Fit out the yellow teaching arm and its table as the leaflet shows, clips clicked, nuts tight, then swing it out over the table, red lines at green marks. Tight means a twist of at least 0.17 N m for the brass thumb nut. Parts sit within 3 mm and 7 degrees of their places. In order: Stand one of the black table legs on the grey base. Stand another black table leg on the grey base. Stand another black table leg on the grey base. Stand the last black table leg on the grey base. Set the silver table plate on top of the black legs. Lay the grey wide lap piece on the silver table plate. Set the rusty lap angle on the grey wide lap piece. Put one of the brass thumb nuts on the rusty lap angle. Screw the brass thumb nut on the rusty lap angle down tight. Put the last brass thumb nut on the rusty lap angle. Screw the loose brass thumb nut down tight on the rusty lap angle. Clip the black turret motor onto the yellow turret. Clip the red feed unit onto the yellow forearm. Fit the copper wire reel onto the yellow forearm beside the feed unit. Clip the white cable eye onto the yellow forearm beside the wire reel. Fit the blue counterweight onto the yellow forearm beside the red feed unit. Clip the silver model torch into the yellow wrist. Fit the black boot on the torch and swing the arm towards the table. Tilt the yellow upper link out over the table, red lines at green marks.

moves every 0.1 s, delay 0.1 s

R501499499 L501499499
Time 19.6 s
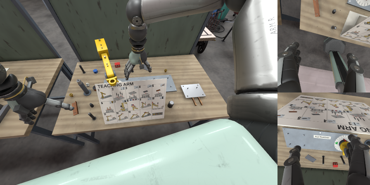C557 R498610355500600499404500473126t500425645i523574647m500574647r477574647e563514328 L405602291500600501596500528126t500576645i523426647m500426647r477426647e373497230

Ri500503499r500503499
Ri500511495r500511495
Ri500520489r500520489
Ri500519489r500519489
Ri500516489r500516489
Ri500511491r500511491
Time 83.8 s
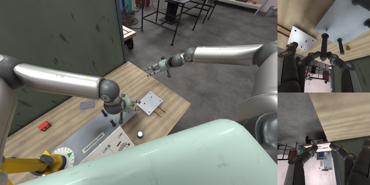C557 R534643401459574553418497442031t500474645i523602629m500524647r477602629e610552315 L479642321509588547401502515013t500516645i523423646m500485646r477423646e405552297

L496510502502500500500
L497515501
L499517499
L499515498
L499511498
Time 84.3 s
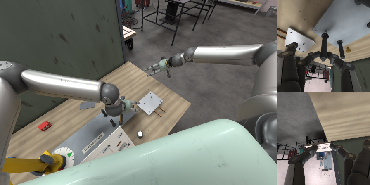C557 R534643401459574553418497442031t500474645i523602629m500524647r477602629e610552315 L478649322509587548401502515013t500516645i523423646m500485646r477423646e404557296

L500506499
L500504499
L499504500
L499504500
L499503499
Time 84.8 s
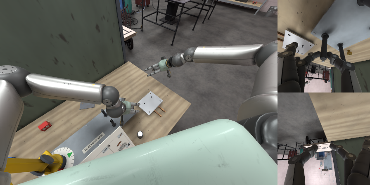C557 R534643401459574553419497442031t500474645i523602629m500524647r477602629e610552315 L478652323509587548401502515013t500516645i523423646m500485646r477423646e403560296

L500503498
hold
hold
hold
L499502499
L499504499
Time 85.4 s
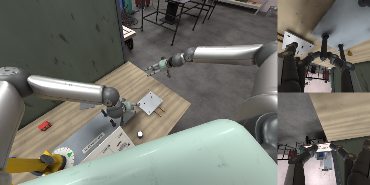C557 R534643401459574553418497442031t500474645i523602629m500524647r477602629e610552315 L478654323509587548401502515013t500516645i523423646m500485646r477423646e403562296

L499505498
L499505498t500495498i500499500m500508497r500499500e500501500
L500503499t500498499i500499500m500503499r500499500
L500499499t500501500i500501500m500499500r500501500
Li500501500r500501500
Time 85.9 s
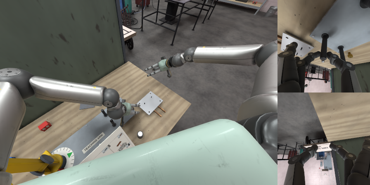C557 R534643401459574553419497442031t500474645i523602629m500524647r477602629e610552315 L478656323509587548401502515014t500516645i523422646m500485646r477422646e404563296

Lt500501500
Lt500501500m500499500
L499498499t500503500m500497500
L499494499t500508500i500491496m500493500r500491496
L500488499i500484492r500484492
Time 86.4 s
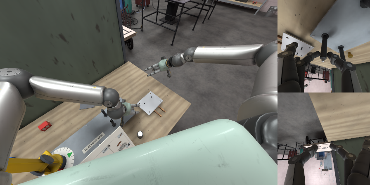C557 R534642401459574553418497442031t500474645i523602629m500524647r477602629e610552315 L478656323509587548401502515018t500518645i523423646m500482646r477423646e403562295

L500478499i500481489r500481489
L500472499i500487490r500487490
L499473498i500491493r500491493
L499476499i500493494r500493494
L499486499
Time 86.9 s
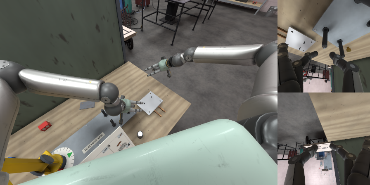C557 R534642401459574553419497442031t500474645i523602629m500524647r477602629e610552315 L478645322510587548401502516031t500525645i523402633m500476646r477402633e403555296

Li500498498r500498498
L500499499i500497497r500497497
hold
hold
Li500496496r500496496
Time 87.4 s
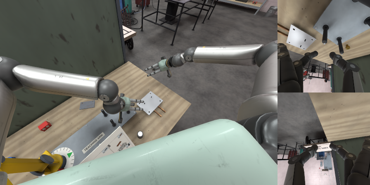C557 R534643401459574553418497442031t500474645i523602629m500524647r477602629e610552315 L478641323509587548401502515032t500525645i523400632m500476646r477400632e403553296

Lt500503501i500497498m500497501r500497498
Lt500515504i500504503m500485503r500504503
Lt500529505i500515510m500468504r500515510
Lt500540501i500523514m500463501r500523514
Lt500536497i500521512m500466497r500521512
Li500513506m500479495r500513506
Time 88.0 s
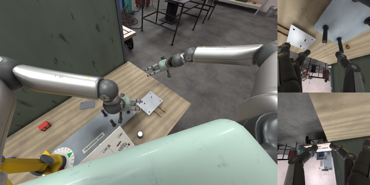C557 R534642401459574553419497442031t500474645i523602629m500524647r477602629e610552315 L478641323509587548401502515085t500550650i523413640m500447651r477413640e404553296

Lt500515496m500489497
hold
Lt500504498
Rt500496501m500505501 Lt500501499
Rt500476503m500524503
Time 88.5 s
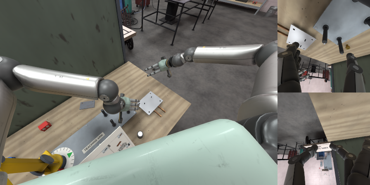C557 R534642401459574553418497442031t500474645i523602629m500524647r477602629e610552315 L478641323509587548401502515126t500575645i523426646m500426647r477426646e404553296

Rt500448496i500500499m500542500r500500499
Rt500436485m500564486
Rt500446479m500554480
Rm500533483
Rt500482488m500516489
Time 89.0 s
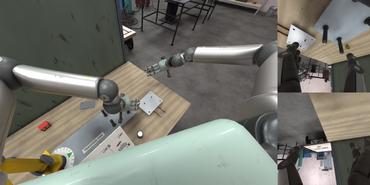C557 R534642401459574553419497442126t500415638i523602629m500587640r477602629e610552315 L478641323509587548401502515126t500576645i523426646m500426647r477426646e404553296

Rt500491493
hold
R500500498499500499500t500508507i500483511m500484511r500483511 Lt500498500i500502500m500502500r500502500
R504504493495498496500t500514511m500484510 L498496498501506502500t500495500i500506500m500506500r500506500
R509510486491496491500m500485509 L497494497501513504500t500492500i500509500m500508500r500509500e489494495
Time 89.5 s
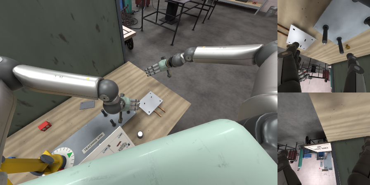C557 R534643400460575553418497442126t500400628i523598632m500599632r477598632e610552315 L478641323509587548401502515126t500575645i523427646m500426647r477427646e404553296

R515520475486495484500t500509506 L498497497501520507500t500490500i500510500m500509500r500510500e489494494
R521528467481494479500e478497517 L500501497502527509500t500490500i500506500m500510500r500506500
R523528464480494478500e475501518 L503504498502530510500t500492500i500505500m500504500r500505500
R522525464481495478500 L506506499502530510500t500497500i500504500m500503500r500504500
R520517467484497480500 L509506500502530510500t500501500m500502500
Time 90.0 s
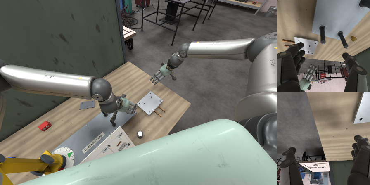C557 R544655386481595526425502434126t500413638i523585640m500585640r477585640e603550321 L479641322516588545416488553104t500562645i523439647m500440647r477439647e398551294

R517511471488498483500 L510506501502530510500t500500499e502498502
R511510479492499488500 L512507502502530510500t500501500m500499500e505496503
R505509488495500493500e484503508 L513507503502530509500t500494501i500505500m500503500r500505500e507497504
R502506494 L513508503502530509500t500498500i500501500m500501500r500501500e511497506
L514508504502530510500t500494500i500503500m500502500r500503500
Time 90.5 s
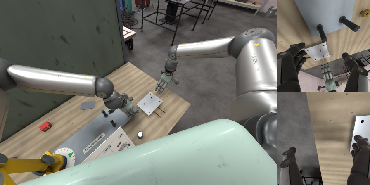C557 R552664374505600506429508430126t500414638i523585640m500585640r477585640e592550327 L485647323523590537462473588102t500561645i523443647m500441647r477443647e401551295

L517505506502530510500t500500499i500498500m500500499r500498500
L518508505502531510500
L520509507502530509500m500499500
L522509509502530509500
L524510510502529509500
